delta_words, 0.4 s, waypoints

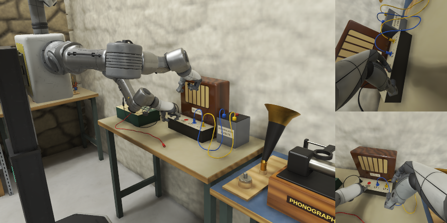R 73 309 1239, -24 86 44, 87 -1 49, 20, tips 16 25 122, 17 76 123, 7 47 80, -11 44 71. L -1 528 1439, 20 86 47, -98 16 11, 13, tips 16 -30 122, 18 -71 123, 7 -47 79, -11 -43 71. Base. Camera 610, -1 31 95, 100 5 0

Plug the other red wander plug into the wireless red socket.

R right 0 open 1t500500500i500500500m500500500r500500500 L left 31 down 19 near 61 tipnear 29 ccw 7 tipleft 2 close 1t500500500i500500500m500500500r500500499 B500500500
